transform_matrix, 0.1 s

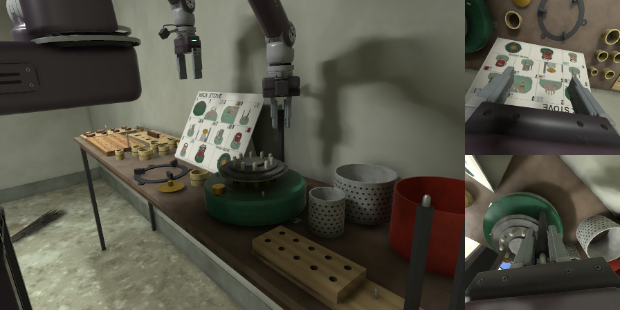R 544 -66 201, 0 0 -100, 75 -66 0, 23. L 478 297 338, 0 0 -100, 0 100 0, 94. Base. Camera -36 -625 352, 57 77 -28, 80 -60 -6
right matrix: 0.659 0.752 -0.004 0.544 0.752 -0.659 0.000 -0.066 -0.003 -0.003 -1.000 0.201; gripper: 0.023
left matrix: -1.000 -0.001 0.004 0.478 -0.001 1.000 -0.005 0.297 -0.004 -0.005 -1.000 0.338; gripper: 0.094
base: 0.000 0.000 0.000

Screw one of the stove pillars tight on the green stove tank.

right matrix: 0.296 0.955 -0.005 0.542 0.955 -0.296 -0.003 -0.067 -0.004 -0.004 -1.000 0.201
left matrix: -1.000 -0.001 0.004 0.478 -0.001 1.000 -0.004 0.296 -0.004 -0.004 -1.000 0.338
